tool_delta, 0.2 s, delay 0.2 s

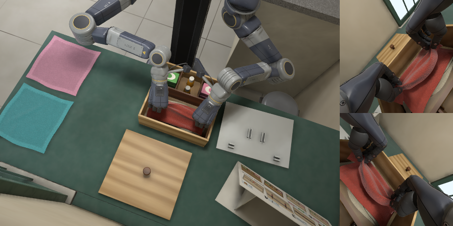R 35 1042 428, 0 100 0, 0 0 -100, 2, tips 17 31 123, 22 47 125, 3 47 125, -13 47 122, -28 49 109. L 183 1043 374, 0 100 -1, 63 0 77, 0, tips 16 -33 124, 22 -48 125, 3 -45 124, -12 -47 122, -28 -49 109. Base. Camera 1130, 6 93 36, 100 -7 0

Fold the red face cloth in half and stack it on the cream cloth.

R510472510500500500498t502535485i496480490m502490494l500500500 L510528511500500500500t504463482i497521489m503508495r500499500l500500500 B500500500
